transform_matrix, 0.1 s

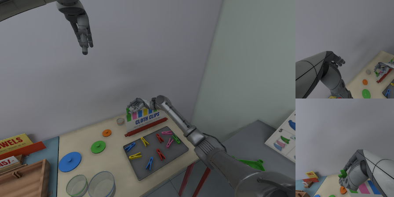R 773 -120 226, -7 90 -42, 99 13 11, 11, tips 16 32 134, 16 70 135, 7 49 68, -11 47 60. L 676 21 638, 0 0 -100, -100 0 0, 104, tips 9 10 133, 25 -112 135, 7 -113 135, -11 -113 131. Base. Camera 141 -30 737, 79 -27 -56, -32 -95 0
right matrix: -0.153 0.985 -0.074 0.773 0.405 0.131 0.905 -0.120 0.901 0.108 -0.419 0.226; gripper: 0.011; thumb: 0.016 0.032 0.134; index: 0.016 0.070 0.135; middle: 0.007 0.049 0.068; ring: -0.011 0.047 0.060
left matrix: 0.000 -1.000 -0.002 0.676 -1.000 0.000 0.002 0.021 -0.002 0.002 -1.000 0.638; gripper: 0.104; thumb: 0.009 0.010 0.133; index: 0.025 -0.112 0.135; middle: 0.007 -0.113 0.135; ring: -0.011 -0.113 0.131
base: 0.000 0.000 0.000

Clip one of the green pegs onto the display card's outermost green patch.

right matrix: -0.153 0.985 -0.074 0.773 0.405 0.131 0.905 -0.120 0.901 0.109 -0.419 0.226; gripper: 0.021; thumb: 0.015 0.023 0.134; index: 0.016 0.078 0.134; middle: 0.007 0.046 0.074; ring: -0.011 0.045 0.065
left matrix: 0.000 -1.000 -0.001 0.676 -1.000 0.000 0.002 0.020 -0.002 0.001 -1.000 0.638
